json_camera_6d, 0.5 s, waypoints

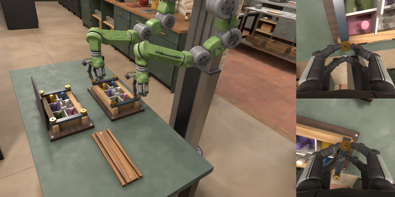R -301 -114 1230, -9 83 55, -76 -41 50, 18, tips 18 -17 146, 18 18 146, -18 5 143, -18 -6 142. L -44 -20 1129, -9 83 55, -40 -54 74, 19, tips 20 18 147, 18 -17 147, -18 -6 143, -18 6 143. Base. Camera 697, 9 -83 -55
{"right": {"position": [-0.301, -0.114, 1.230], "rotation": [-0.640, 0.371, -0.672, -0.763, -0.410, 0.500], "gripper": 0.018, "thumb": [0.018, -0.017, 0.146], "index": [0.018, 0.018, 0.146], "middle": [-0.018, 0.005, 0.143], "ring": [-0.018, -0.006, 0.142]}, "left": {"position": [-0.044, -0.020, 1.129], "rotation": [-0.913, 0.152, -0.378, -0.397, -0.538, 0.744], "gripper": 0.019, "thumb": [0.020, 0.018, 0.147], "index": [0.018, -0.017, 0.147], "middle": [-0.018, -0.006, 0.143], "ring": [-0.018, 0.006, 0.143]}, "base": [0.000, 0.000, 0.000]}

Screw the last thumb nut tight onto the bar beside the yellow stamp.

{"right": {"position": [-0.300, -0.114, 1.230], "rotation": [-0.640, 0.371, -0.673, -0.763, -0.410, 0.500], "gripper": 0.003, "thumb": [0.018, 0.000, 0.139], "index": [0.018, -0.005, 0.136], "middle": [-0.018, -0.005, 0.138], "ring": [-0.018, 0.005, 0.137]}, "left": {"position": [-0.043, -0.019, 1.127], "rotation": [-0.960, 0.074, -0.269, -0.264, -0.554, 0.790], "gripper": 0.005, "thumb": [0.018, 0.005, 0.142], "index": [0.017, 0.000, 0.140], "middle": [-0.018, 0.001, 0.140], "ring": [-0.018, 0.000, 0.140]}, "base": [0.000, 0.000, 0.000]}
